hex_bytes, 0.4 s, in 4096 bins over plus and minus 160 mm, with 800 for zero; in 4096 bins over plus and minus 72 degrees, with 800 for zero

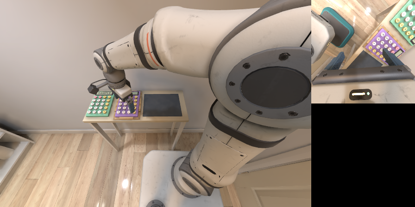R -147 412 325, -1 100 0, -71 -1 71, 110. Camera 628, 0 79 62, 100 0 0

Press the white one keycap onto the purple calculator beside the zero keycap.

done
